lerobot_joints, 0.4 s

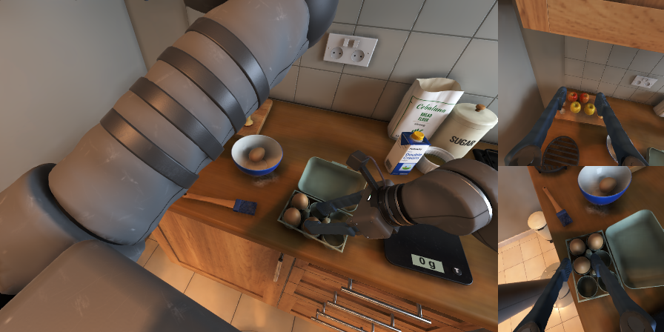R joints 68 38 -73 130 -128 80 -16, 393 22 976, 9 57 -81, 99 -16 0, 41. L joints 113 -21 64 131 68 137 -141, 448 484 1341, 90 21 -38, 21 -98 -3, 61. Camera 90 37 1426, 60 32 -73, 47 -88 0
{"right_j1.pos": 68.2, "right_j2.pos": 38.3, "right_j3.pos": -73.1, "right_j4.pos": 129.8, "right_j5.pos": -128.1, "right_j6.pos": 80.0, "right_j7.pos": -15.7, "right_grip.pos": 33, "left_j1.pos": 113.4, "left_j2.pos": -21.5, "left_j3.pos": 64.5, "left_j4.pos": 131.5, "left_j5.pos": 68.1, "left_j6.pos": 136.6, "left_j7.pos": -141.0, "left_grip.pos": 49}

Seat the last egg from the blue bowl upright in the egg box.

{"right_j1.pos": 71.5, "right_j2.pos": 39.6, "right_j3.pos": -70.3, "right_j4.pos": 131.0, "right_j5.pos": -123.9, "right_j6.pos": 82.6, "right_j7.pos": -16.3, "right_grip.pos": 33, "left_j1.pos": 78.5, "left_j2.pos": -23.6, "left_j3.pos": 36.4, "left_j4.pos": 136.5, "left_j5.pos": 80.8, "left_j6.pos": 149.0, "left_j7.pos": -118.9, "left_grip.pos": 40}
